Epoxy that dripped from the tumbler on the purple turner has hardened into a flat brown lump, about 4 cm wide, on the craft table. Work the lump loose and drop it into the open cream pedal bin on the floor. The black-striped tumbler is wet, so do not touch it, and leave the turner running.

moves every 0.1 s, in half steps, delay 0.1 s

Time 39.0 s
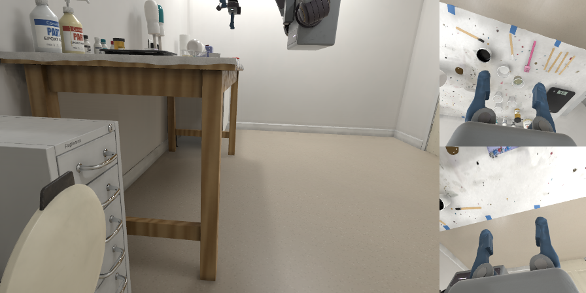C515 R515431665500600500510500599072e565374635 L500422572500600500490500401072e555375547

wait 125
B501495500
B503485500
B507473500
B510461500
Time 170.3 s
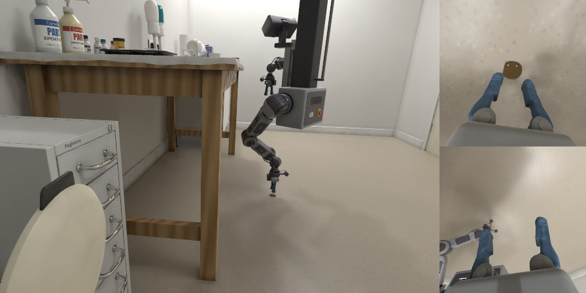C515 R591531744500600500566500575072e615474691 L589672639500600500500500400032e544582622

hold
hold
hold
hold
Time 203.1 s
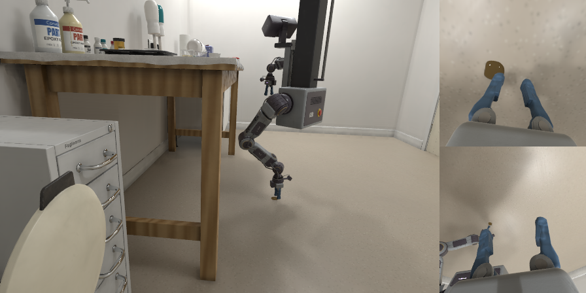C515 R591531744500600500566500575072e615474691 L593674620507600501512500401029e539584611

hold
hold
hold
hold
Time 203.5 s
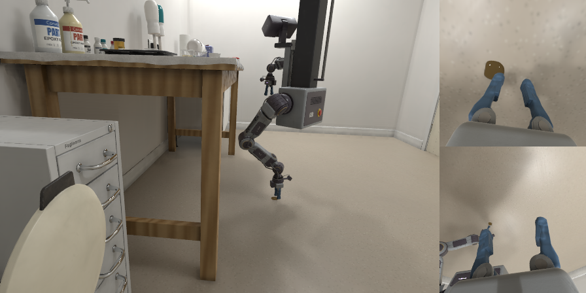C515 R591531744500600500566500575072e615474691 L593674620507600501512500401029e539584611

hold
hold
hold
hold
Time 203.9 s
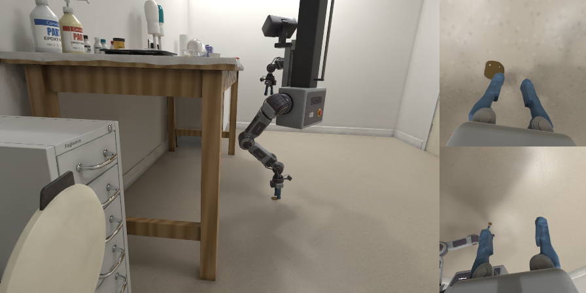C515 R591531744500600500566500575072e615474691 L593674620507600501512500401029e539584611

hold
hold
hold
hold
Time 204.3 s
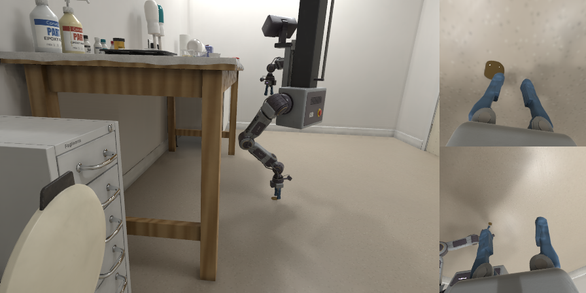C515 R591531744500600500566500575072e615474691 L593674620507600501512500401029e539584611

hold
hold
hold
hold
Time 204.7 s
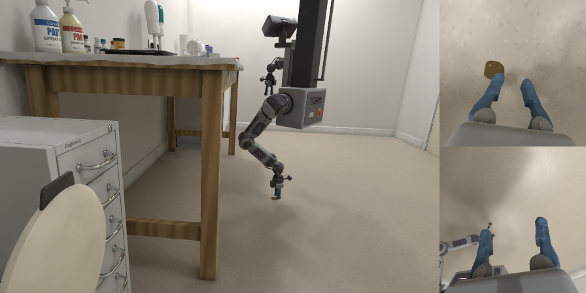C515 R591531744500600500566500575072e615474691 L593674620507600501512500401029e539584611

hold
hold
hold
hold
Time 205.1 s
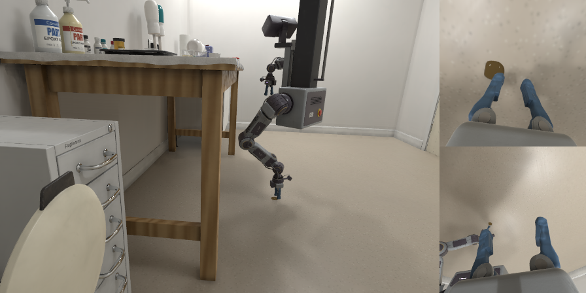C515 R591531744500600500566500575072e615474691 L593674620507600501512500401029e539584611

hold
hold
hold
hold
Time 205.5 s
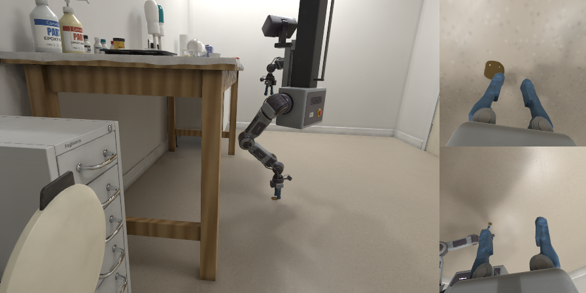C515 R591531744500600500566500575072e615474691 L593674620507600501512500401029e539584611

hold
hold
hold
hold
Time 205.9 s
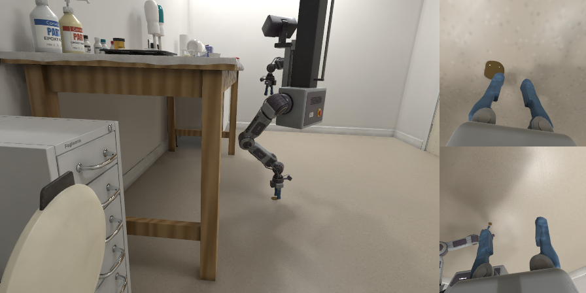C515 R591531744500600500566500575072e615474691 L593674620507600501512500401029e539584611

hold
hold
hold
L499502506500502500527
